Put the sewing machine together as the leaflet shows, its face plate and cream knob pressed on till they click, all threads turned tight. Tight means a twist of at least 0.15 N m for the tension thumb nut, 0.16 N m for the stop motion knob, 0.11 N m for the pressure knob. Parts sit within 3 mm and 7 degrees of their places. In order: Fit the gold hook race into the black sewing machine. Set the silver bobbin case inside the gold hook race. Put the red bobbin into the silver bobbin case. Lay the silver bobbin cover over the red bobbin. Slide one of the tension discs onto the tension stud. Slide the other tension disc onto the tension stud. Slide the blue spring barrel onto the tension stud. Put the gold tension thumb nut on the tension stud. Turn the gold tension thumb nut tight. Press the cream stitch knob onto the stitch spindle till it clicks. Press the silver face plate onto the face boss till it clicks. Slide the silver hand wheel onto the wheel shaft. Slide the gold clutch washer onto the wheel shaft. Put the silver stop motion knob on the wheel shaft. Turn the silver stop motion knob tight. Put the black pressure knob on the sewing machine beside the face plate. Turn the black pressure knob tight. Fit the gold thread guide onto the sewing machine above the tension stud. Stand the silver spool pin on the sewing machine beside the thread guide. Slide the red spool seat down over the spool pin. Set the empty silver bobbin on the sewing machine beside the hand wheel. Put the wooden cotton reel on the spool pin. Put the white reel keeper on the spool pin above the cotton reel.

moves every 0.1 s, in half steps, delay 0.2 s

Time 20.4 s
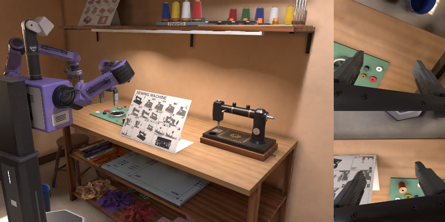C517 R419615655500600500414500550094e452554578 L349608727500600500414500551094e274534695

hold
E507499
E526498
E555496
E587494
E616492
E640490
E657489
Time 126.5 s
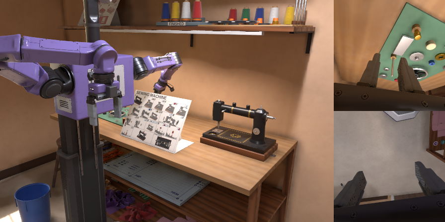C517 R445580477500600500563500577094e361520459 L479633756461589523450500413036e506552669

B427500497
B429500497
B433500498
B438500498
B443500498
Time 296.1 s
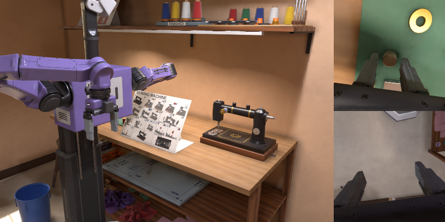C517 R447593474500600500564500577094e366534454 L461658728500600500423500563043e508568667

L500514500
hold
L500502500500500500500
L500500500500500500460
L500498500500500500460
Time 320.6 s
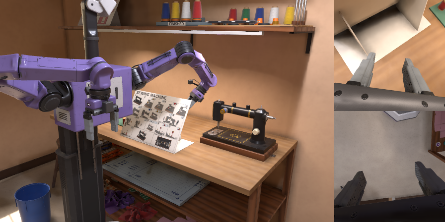C517 R447593474500600500564500577094e366534454 L531621648437577489480498598053e527534596

L496532545531426489500
L494530548530428490500
L494528551530428490500
L491526554530426490500e509514537
L492524557529426492500e508514536
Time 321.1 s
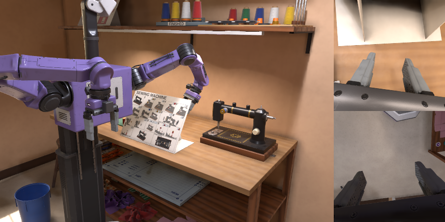C517 R447593474500600500564500577094e366533454 L530628658454586477432482571053e529537604

L491522561530426493500e508516536
L490520563530424493500e506514538
L487518566530424493500e504512538
L486516567529424492500e502510540
L484514573528424493500e501510541
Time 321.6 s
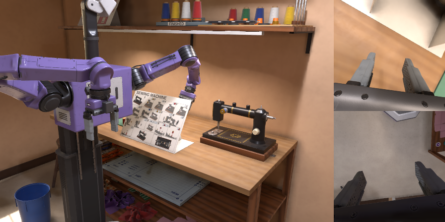C517 R448593474500600500564500577094e366533454 L529633669471593476406476524053e531539611

L481510574528424493500e500510540
L479508577528424493500e500512540
L476506580529424492500e498510539
L472502582527424491500e498510539
L471500584527424491500e496510538
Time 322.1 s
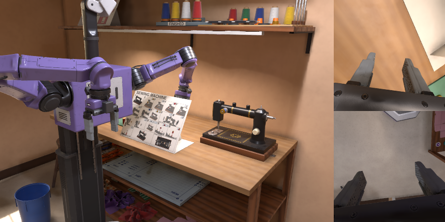C517 R447593474500600500564500577094e366534454 L525635684486597482406481470053e531541619

L468496584527426491500e496510535
L466496580524430491500e495510536
L472494567522442491500
L477496550516456495500
L487498530511474496500
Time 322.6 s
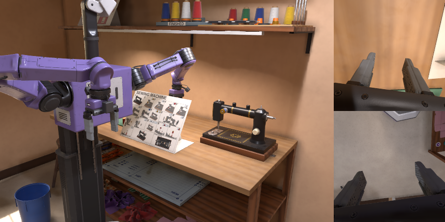C517 R447593474500600500564500577094e366533454 L520635698497600494428494430053e530543627

L493498515
hold
L499500502500498500500
hold
hold
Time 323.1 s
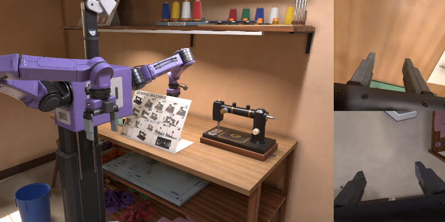C517 R447593474500600500564500577094e366533454 L518634703500600500440500420053e530543628

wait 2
B494500500
B483500500
B469500499
B458500499
B448500499
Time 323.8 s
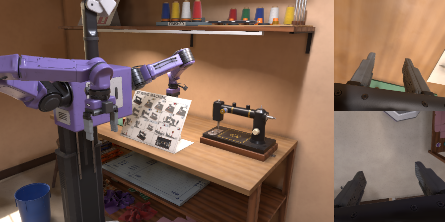C517 R445594475500600500564500577094e361533458 L515634705499600500440500420053e525543632

B441500499
B435500499
B432500499
B432500499
B434500499
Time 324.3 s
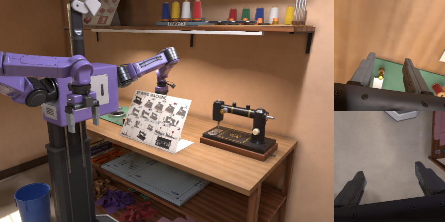C517 R422593495500600500565500576094e337533478 L493634724500600500440500420053e502543652

B439500499
B447500499
B456500499
B467500499
B479500500
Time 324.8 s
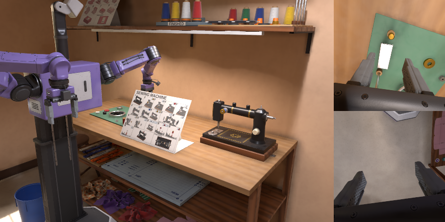C517 R395593517500600500565500576094e314533497 L467634746500600500439500420053e479543671

hold
hold
hold
hold
hold
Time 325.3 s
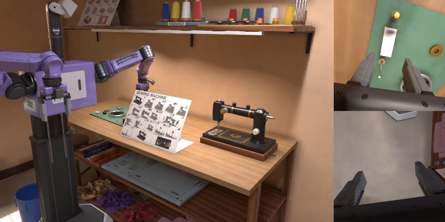C517 R392593520500600500565500576094e310533501 L464634749500600500439500420053e475543674

L496502502
L499510502
L503524500
L503548502
L502568504
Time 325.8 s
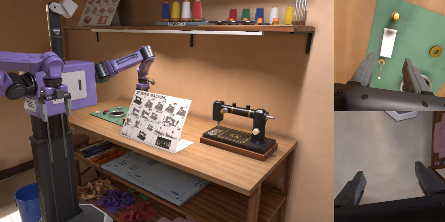C517 R392593520500600500565500576094e310533501 L464635749500600500439500420053e475544674

L501584506
L501588506
L502582504
L503570502501500498500
L502552501e500526517
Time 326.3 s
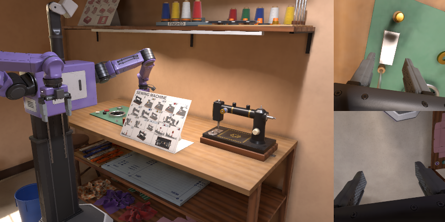C517 R392593520500600500565500576094e310533501 L464650750500600499439499420053e475549681

L499536502
hold
hold
L500502500
hold
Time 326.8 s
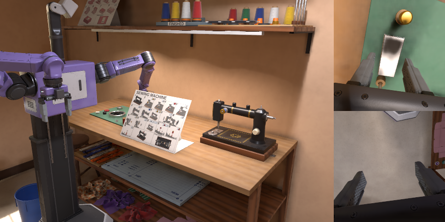C517 R392593520500600500565500576094e310534501 L464658750500600500439500420053e475553683

hold
L501506498
L501514498
L501520498500498500500
L502522497
L501516498
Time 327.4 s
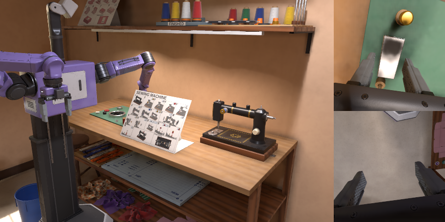C517 R392593520500600500565500576094e310534501 L464659750500600500440500420053e475554684

L501510498
L500504500
L500502500500500500460
L500500500500500500460
L500500500500500500460
